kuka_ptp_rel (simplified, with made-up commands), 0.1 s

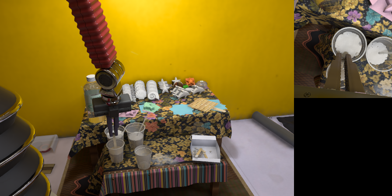R joints 7 99 66 -118 -17 58, 583 -3 278, 15 24 -96, 82 -58 -2, 8. Camera 38 -631 803, 70 58 -43, 62 -78 -4

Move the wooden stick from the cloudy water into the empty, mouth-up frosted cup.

GRIP(0.0)
